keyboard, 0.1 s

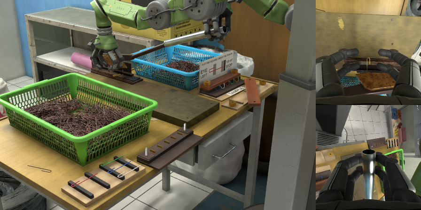R 191 342 1326, -17 77 -61, -66 -55 -51, 0, tips 18 -6 145, 18 3 144, -18 4 144, -18 -4 145. L -204 535 1550, 3 100 2, -78 2 62, 40, tips 18 28 131, 18 -28 130, -18 -28 131, -18 28 131. Base. Camera 621, 0 41 91, 100 1 0

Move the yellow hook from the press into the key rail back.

L> f3 w1 x1
